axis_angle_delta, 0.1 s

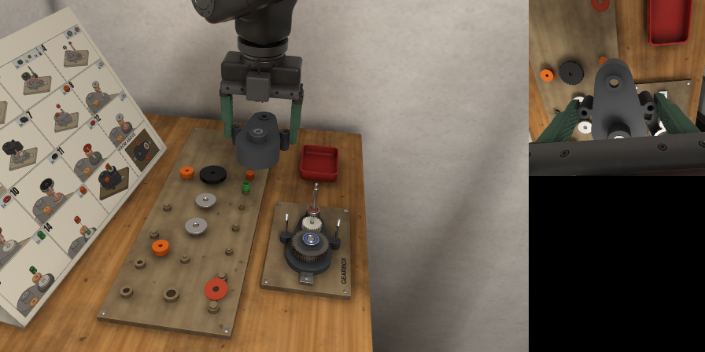R 622 24 123, 1 -1 -100, -67 -74 0, 91. Camera 128 360 498, 65 -45 -61, -56 -83 2

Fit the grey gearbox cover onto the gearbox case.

position: -5.4 0.1 0.6; rotation: 0.00 1.00 -0.03 0.3; gripper: 8.2
